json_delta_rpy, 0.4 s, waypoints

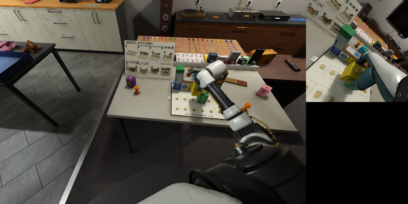R 476 -529 151, 1 -1 -100, 86 -51 1, 45, tips 15 18 124, 24 78 125, 7 78 125, -10 42 56, -22 42 51. Base. Head -24 50. Camera 61 -36 695, 58 -26 -77, -41 -91 0

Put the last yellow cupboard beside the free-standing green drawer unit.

{"arm": {"position": {"x": -0.1, "y": 0.1, "z": -49.8}, "rotation": {"roll": -0.2, "pitch": -0.2, "yaw": 0.1}, "grip": 0.31, "thumb": {"thumb_x": 2.8, "thumb_y": 32.8, "thumb_z": -9.2}, "index": {"index_x": -1.5, "index_y": -17.1, "index_z": -3.1}, "middle": {"middle_x": -0.6, "middle_y": -16.3, "middle_z": -4.4}, "ring": {"ring_x": -0.2, "ring_y": 0.2, "ring_z": -0.2}, "little": {"little_x": 0.4, "little_y": 0.0, "little_z": -0.1}}, "base": {"forward": 0.0, "left": -0.2, "turn_left": 0.0}}
